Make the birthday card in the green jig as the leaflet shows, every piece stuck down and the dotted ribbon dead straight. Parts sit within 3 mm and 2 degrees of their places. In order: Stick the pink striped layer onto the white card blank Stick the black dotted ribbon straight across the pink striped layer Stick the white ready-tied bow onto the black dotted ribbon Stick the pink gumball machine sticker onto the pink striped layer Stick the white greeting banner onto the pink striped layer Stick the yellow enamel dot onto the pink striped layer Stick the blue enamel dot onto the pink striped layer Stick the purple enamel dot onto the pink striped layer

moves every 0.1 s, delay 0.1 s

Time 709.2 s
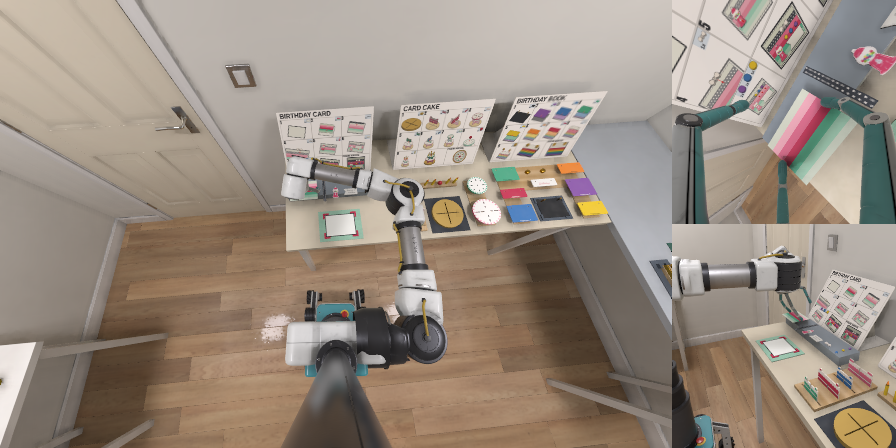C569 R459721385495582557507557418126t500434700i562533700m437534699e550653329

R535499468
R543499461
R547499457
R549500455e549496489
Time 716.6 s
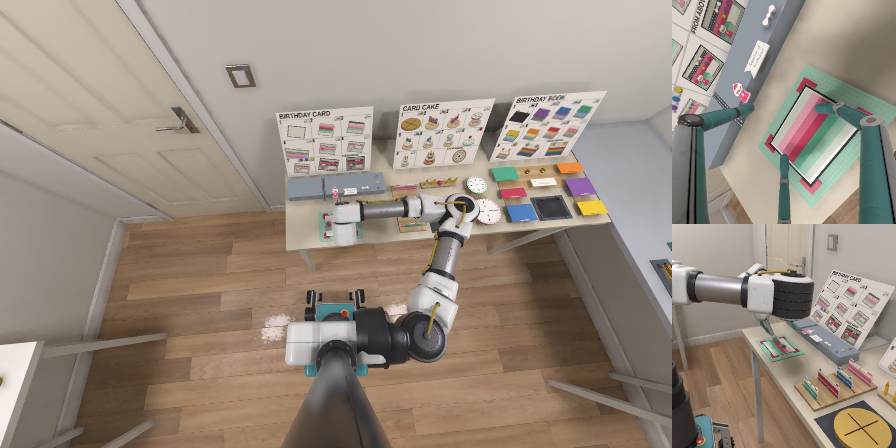C569 R498731350495582557506557418095t500447699i547528699m453528699e588657319

R490482511t500512500i490493500m510494500
R490483511t500512500i490494500m510494500
R489484511t500512500i490494500m510494500
R489487512t500512500i490494500m510494500
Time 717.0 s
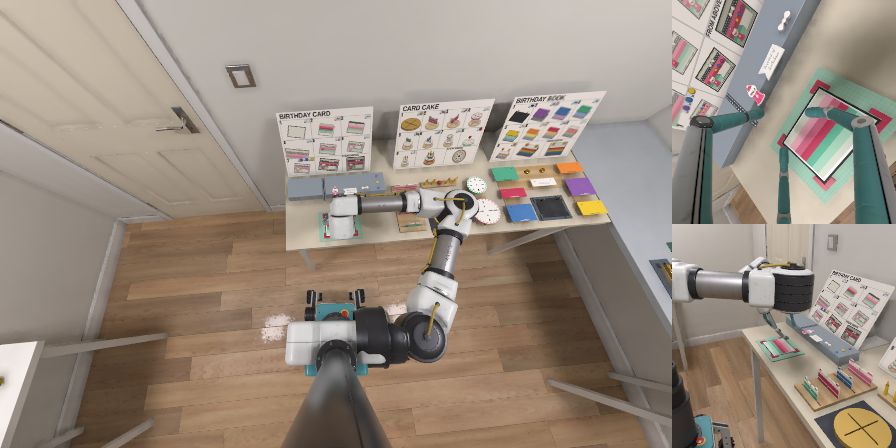C569 R495726354495582557506557418065t500463699i535520700m465520700e586654320

R489491512t500512500i489494500m511494500
R488495513t500512500i489494500m511494500
R488498513t500510500i489494500m511494500
R488500514t500505500i495497500m504497500
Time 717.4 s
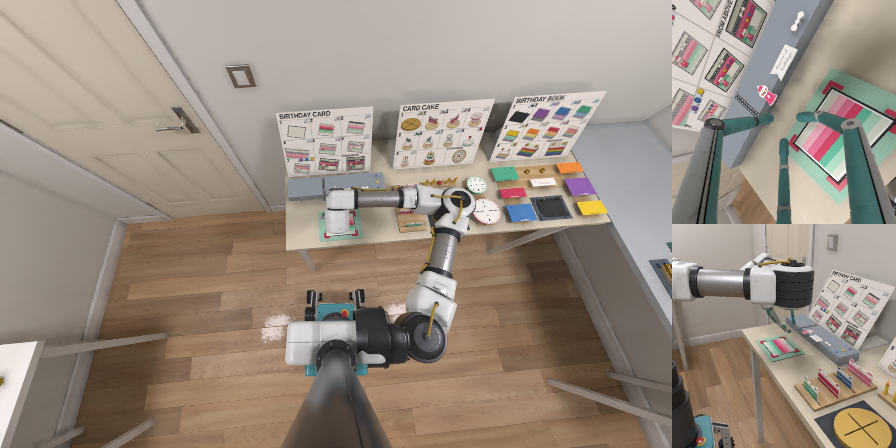C569 R492724358495582557506557418033t500479699i521512700m479512700e583653322

R488500513t500503500i495497500m504497500
R488500513t500504499i495497498m505497498
R488500514t500513496i483490494m517490494
R488501514t500501500i498499500m502499500
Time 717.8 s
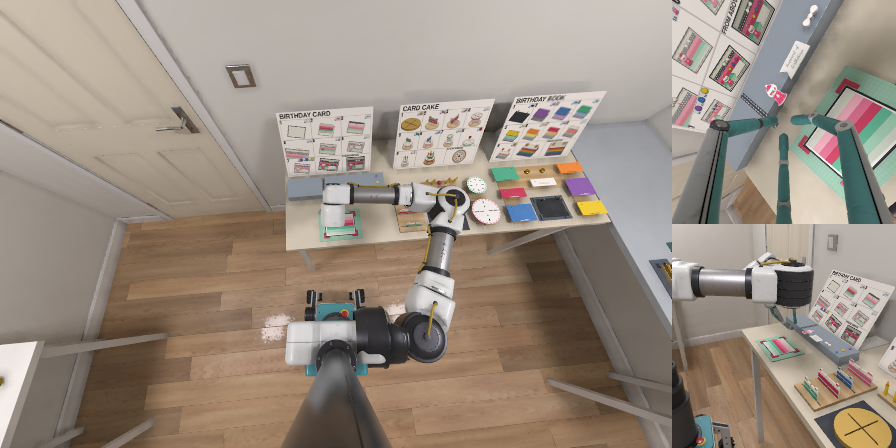C569 R488725363495582557506557418014t500487698i511507697m488506697e580654323

R487501514t500495501i504502502m496503502
R487501514t500493502e490499504
R487500514m497502501
R489501513
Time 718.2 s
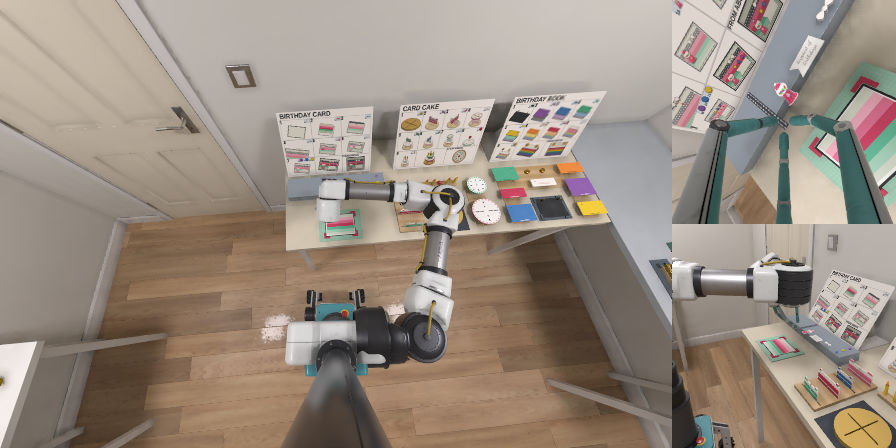C569 R485725368495582557506557418022t500482699i515508699m485509699e576654324

R490501511
R493503507
R495504504
R497504501
